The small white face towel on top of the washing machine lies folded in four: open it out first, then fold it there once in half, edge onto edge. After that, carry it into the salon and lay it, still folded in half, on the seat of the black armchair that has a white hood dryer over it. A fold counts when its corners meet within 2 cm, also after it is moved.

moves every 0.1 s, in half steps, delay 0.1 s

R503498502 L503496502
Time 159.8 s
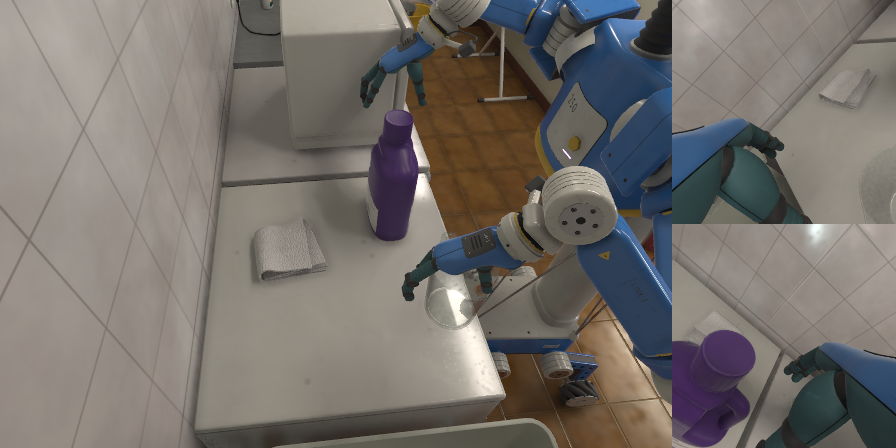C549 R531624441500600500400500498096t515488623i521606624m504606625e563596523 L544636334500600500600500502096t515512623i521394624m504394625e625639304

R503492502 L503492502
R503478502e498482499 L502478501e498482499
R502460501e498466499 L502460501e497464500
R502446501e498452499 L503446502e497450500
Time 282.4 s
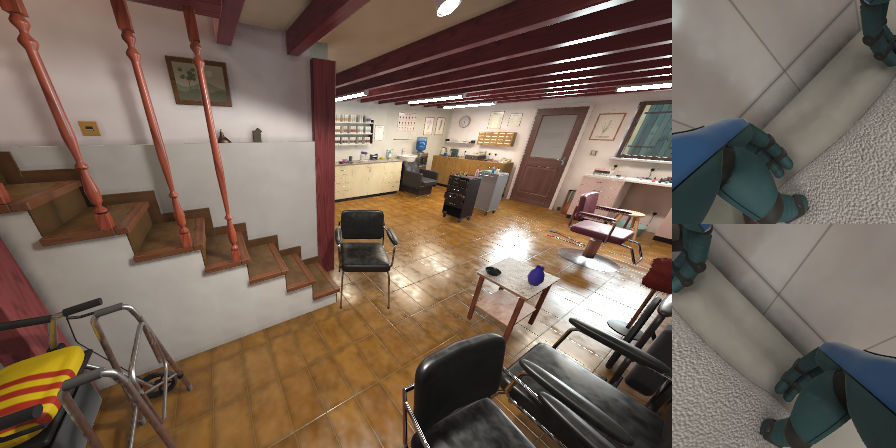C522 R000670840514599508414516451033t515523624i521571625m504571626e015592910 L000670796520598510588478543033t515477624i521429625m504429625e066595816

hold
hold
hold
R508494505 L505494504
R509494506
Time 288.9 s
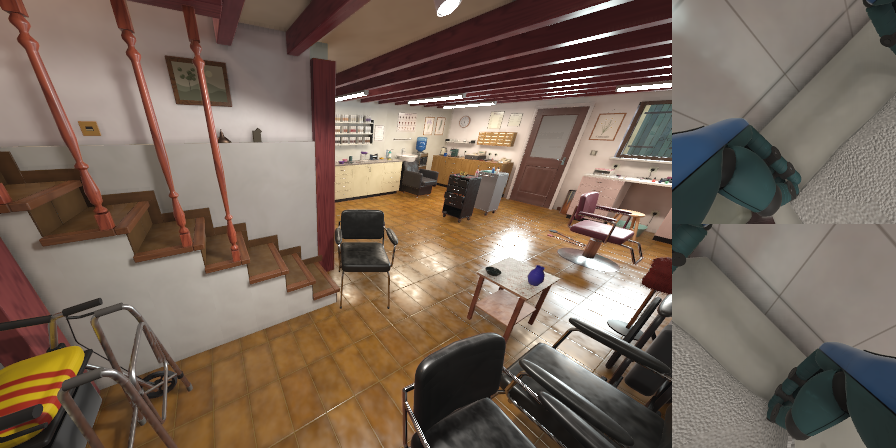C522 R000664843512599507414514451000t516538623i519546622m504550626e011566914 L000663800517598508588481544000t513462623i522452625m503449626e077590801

R560460552491504515500t499475502i501526503m500527500e508398521 L557464559489496521500t500523501i500470501m500474500
R558470549491504512500t499472502i502526502m501522498e510422520 L552470557491496520500i499481498m501482499
R548478541494504509500t499485501i502523500m501514497e497454530 L542478549493498516500t501507500i499491498
R528488527497502507500t500496500i502518499m501508497e490482530 L525486534496498509500t501502500
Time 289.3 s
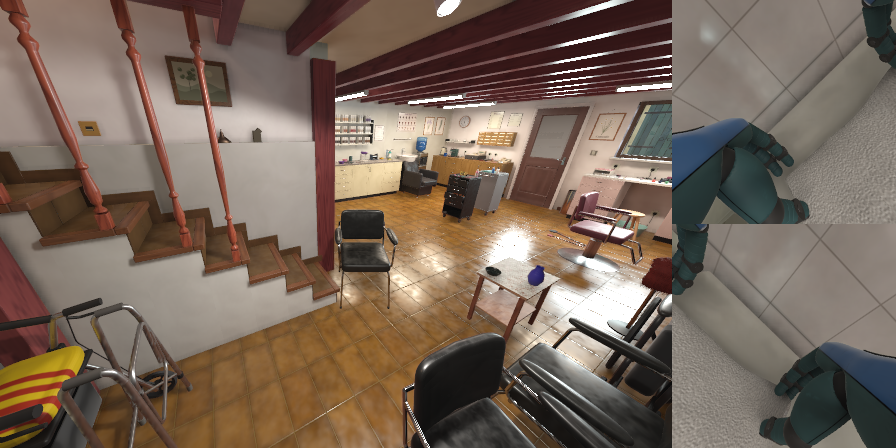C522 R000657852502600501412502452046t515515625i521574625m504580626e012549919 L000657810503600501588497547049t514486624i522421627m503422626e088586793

R511494514i501513499 Lm501499500
Rm501500499 L501498506i499500500
Ri499502500m501498501 Lt501499501i499501500m501500500
Ri499498500m500497501
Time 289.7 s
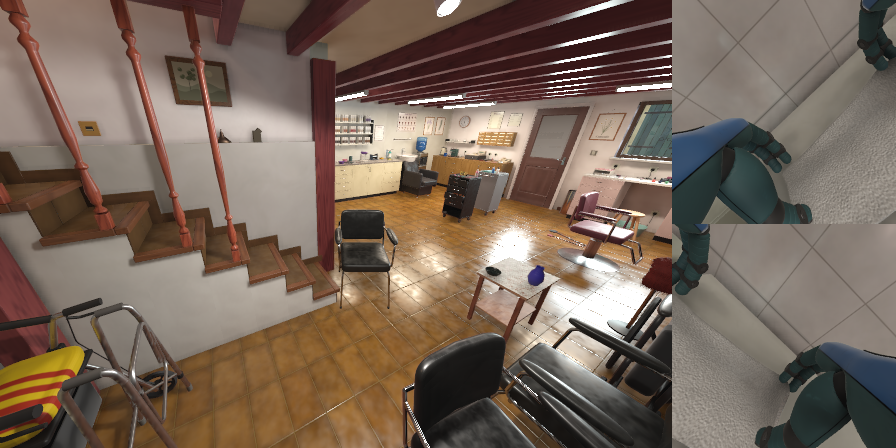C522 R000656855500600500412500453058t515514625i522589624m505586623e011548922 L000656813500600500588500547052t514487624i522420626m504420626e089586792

Ri499496500m500496501
R502496503i499494501m500496501
Ri499494501m500496501
Ri499494501 L499498503
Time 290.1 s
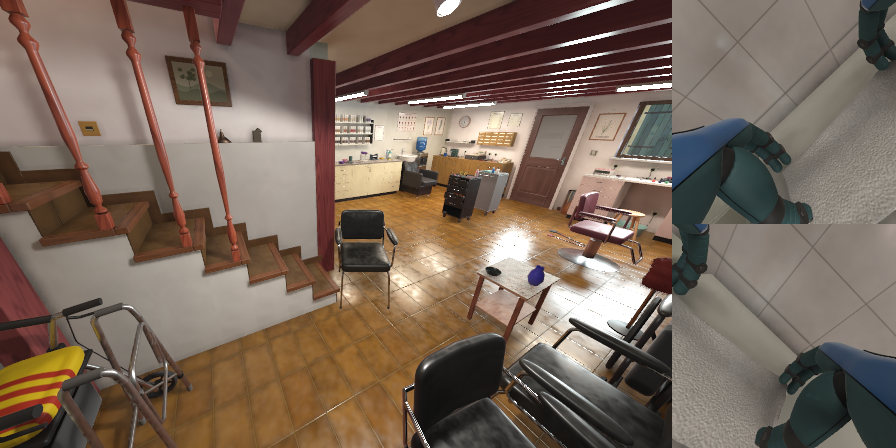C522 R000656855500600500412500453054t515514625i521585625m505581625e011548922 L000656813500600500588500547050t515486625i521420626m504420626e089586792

Ri500495500m499498500
Ri500496500
L501496502
Rm500501500
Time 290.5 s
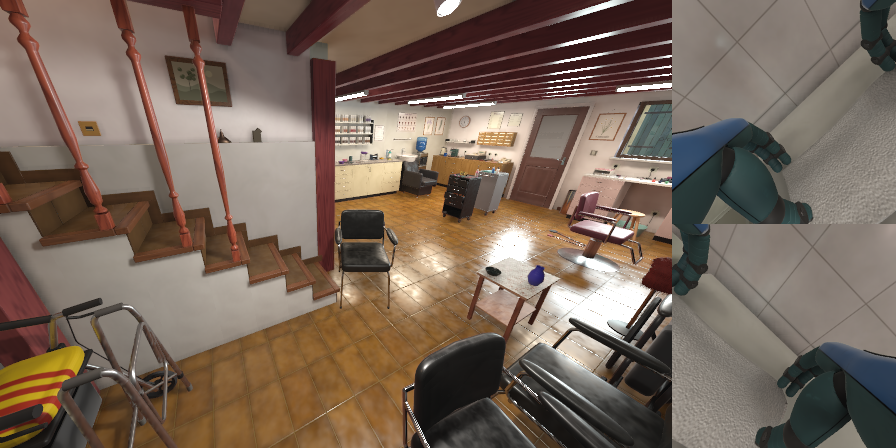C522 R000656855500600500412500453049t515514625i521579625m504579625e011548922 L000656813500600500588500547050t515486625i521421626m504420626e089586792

Ri500501500
Ri500501500
hold
R502500503 L501500502
R499512506e490520506 L499510506
R494526506e481538514 L494524509
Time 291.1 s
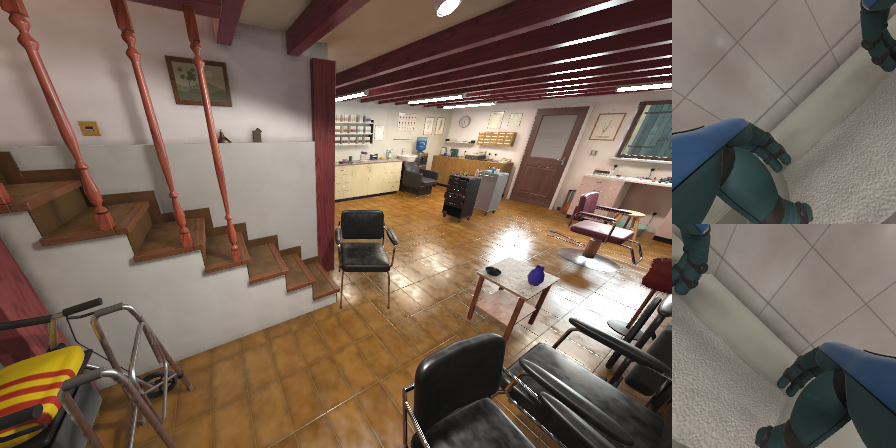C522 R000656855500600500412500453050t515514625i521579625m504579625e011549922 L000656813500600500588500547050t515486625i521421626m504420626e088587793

R491538508e473554521 L490538511
R489544509e475560520 L487544510
R489542509e479556523 L488542512
R494534509e484548519 L492532510
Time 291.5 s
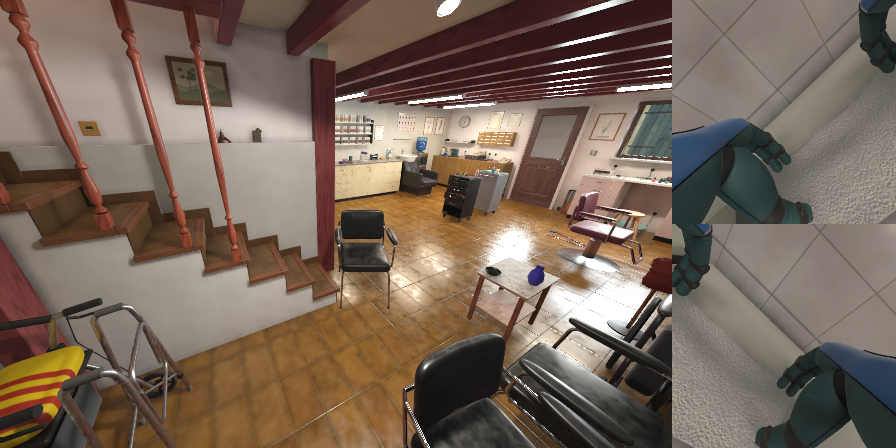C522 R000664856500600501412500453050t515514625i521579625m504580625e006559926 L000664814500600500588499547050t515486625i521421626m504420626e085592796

R497516507e490530513 L497514507
hold
hold
hold
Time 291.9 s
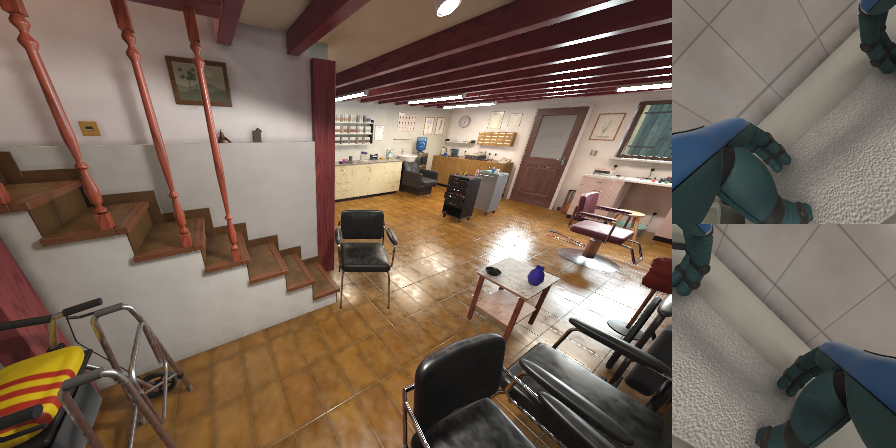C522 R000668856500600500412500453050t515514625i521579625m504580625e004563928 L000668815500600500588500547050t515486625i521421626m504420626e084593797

hold
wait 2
R500498500
R499498498
hold
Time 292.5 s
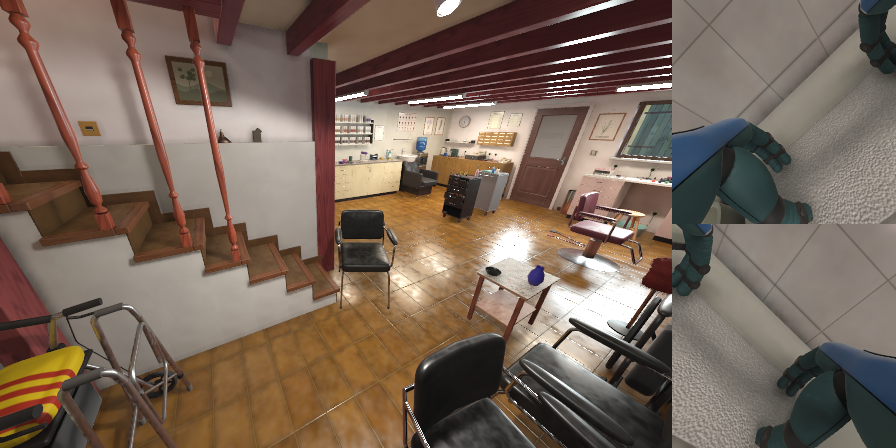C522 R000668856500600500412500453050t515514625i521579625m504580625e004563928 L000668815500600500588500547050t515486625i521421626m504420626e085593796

hold
hold
L501498502
R502500503 L501500502
R502502503 L501502502
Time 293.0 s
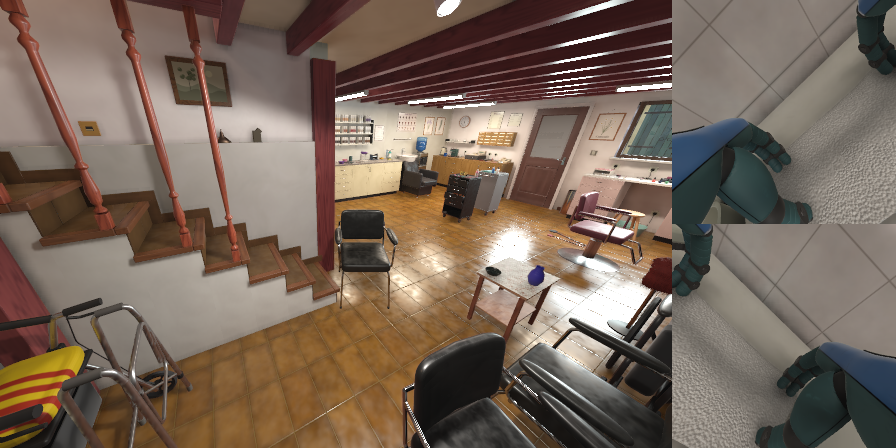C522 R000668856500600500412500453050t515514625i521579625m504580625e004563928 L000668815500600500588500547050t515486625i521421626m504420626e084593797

R501502502 L501502502
R501502502 L501502502
R501502502 L503502501
R504502500 L506502499
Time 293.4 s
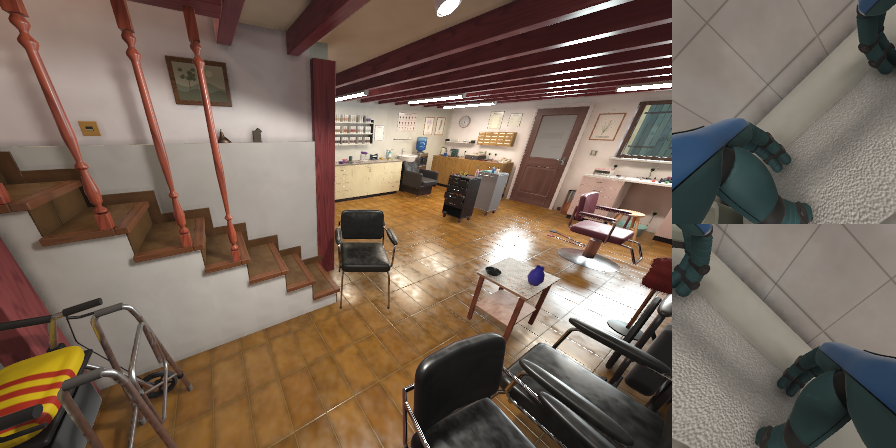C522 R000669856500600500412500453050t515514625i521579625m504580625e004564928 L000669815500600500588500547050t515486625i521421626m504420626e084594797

R510502496 L511502495
R518502491 L517504490
R524502485 L523504484
R530502479 L528504480
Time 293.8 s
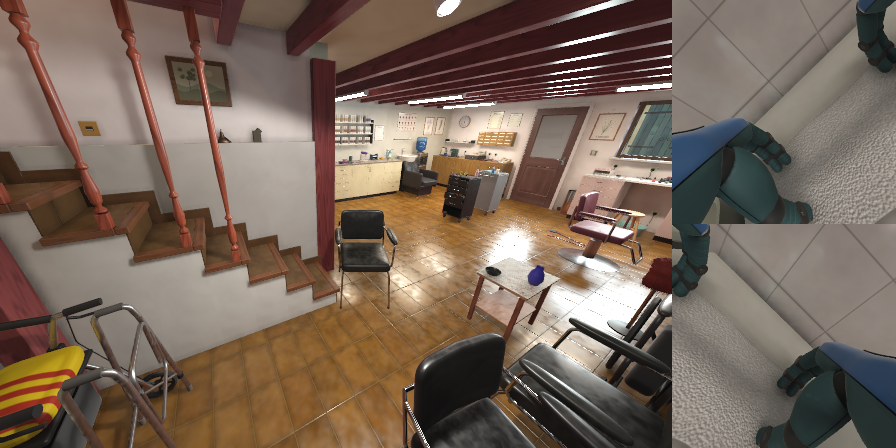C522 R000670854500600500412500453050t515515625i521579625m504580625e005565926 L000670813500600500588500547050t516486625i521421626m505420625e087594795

R534502475 L532502476i500500499m499500500
R535502474 L535502474
R535502474 L536502471t499501499
R536502475m500499501 L535504474
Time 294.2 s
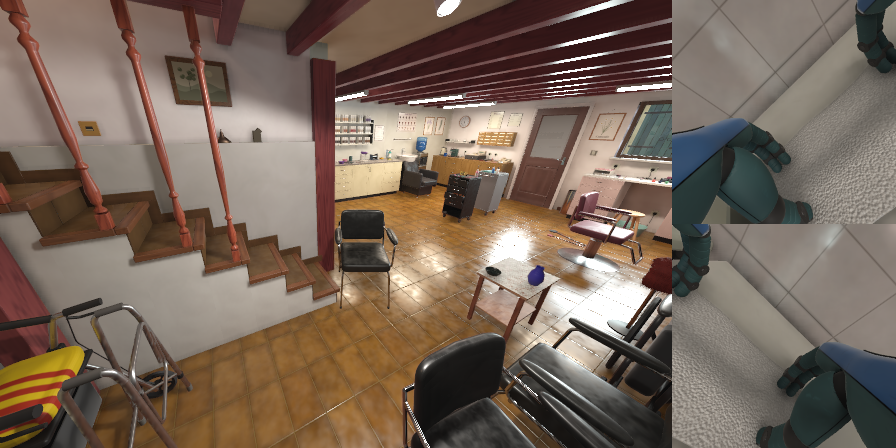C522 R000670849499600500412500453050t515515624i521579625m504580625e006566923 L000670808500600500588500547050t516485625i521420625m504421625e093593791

R535502476 L533504477
R531502478 L531504478
R530502479t501499500 L527502479i500501500
R525502483m501500500 L525504483
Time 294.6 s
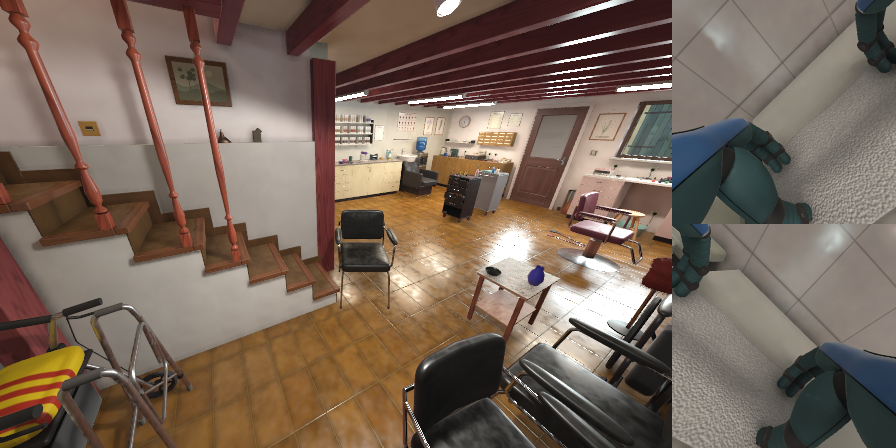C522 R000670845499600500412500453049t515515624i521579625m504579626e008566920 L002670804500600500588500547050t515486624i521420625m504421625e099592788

R520502487 L519504486t499500501
R515502491 L515504491
Rm500500499
Ri501499500
